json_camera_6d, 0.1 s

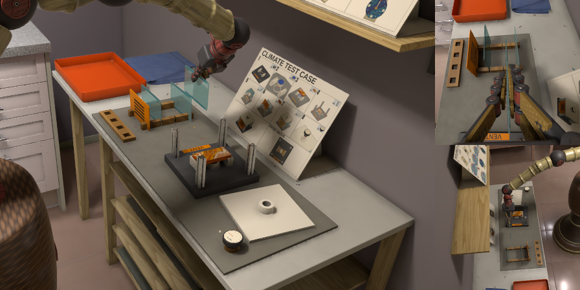R -65 -213 1535, -40 30 86, 86 -21 47, 2. Camera 836, 7 -85 -52
{"arm": {"position": [-0.065, -0.213, 1.535], "rotation": [-0.323, -0.930, 0.176, 0.857, -0.208, 0.471], "gripper": 0.002}}

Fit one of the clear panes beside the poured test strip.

{"arm": {"position": [-0.032, -0.197, 1.497], "rotation": [-0.314, -0.931, 0.186, 0.861, -0.197, 0.469], "gripper": 0.000}}
